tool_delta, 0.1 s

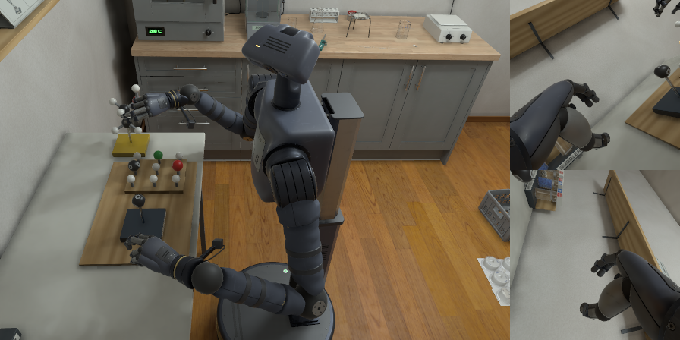R -392 753 1124, -95 31 -8, -7 -45 -89, 59, tips 15 10 124, 23 84 125, 6 84 125, -10 40 66, -22 39 60. L -262 852 637, -63 71 32, 63 70 -32, 58, tips 15 -10 124, 24 -83 125, 6 -83 125, -10 -40 66, -22 -39 60. Base. Camera 1038, 2 65 76, 100 -4 0

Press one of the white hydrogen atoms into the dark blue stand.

R514485488501527518499t500500500i500500500m500500500r500500500l500500500 L500500500501500500501t500500500i500500500m500501500r500500500l501500499 B500500500
